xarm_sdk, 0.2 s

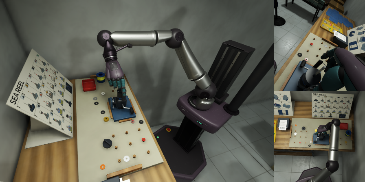R 497 -228 1037, -17 7 -98, 35 94 1, 68, tips 15 -9 124, 15 103 124, 6 44 74, -10 40 66, -22 39 59. Base. Camera 809 232 1484, -52 -57 -64, -79 61 9
arm.set_servo_cartesian([496.7, -228.5, 1037.1, 179.5, -10.6, 159.5])
arm.set_gripper_position(599)
arm.move_thumb(15.2, -9.4, 123.9)
arm.move_index(14.9, 103.0, 124.3)
arm.move_middle(6.4, 43.7, 74.0)
arm.move_ring(-10.3, 40.1, 65.7)
arm.move_little(-21.7, 39.1, 59.2)
base.move(0.0, 0.0, 0.0)

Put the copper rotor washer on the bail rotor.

arm.set_servo_cartesian([495.9, -228.7, 1047.3, 179.5, -10.6, 159.4])
arm.set_gripper_position(597)
arm.move_thumb(15.3, -9.4, 124.1)
arm.move_index(14.8, 102.9, 125.2)
arm.move_middle(6.4, 44.1, 73.3)
arm.move_ring(-10.3, 40.1, 65.6)
arm.move_little(-21.4, 38.8, 59.2)
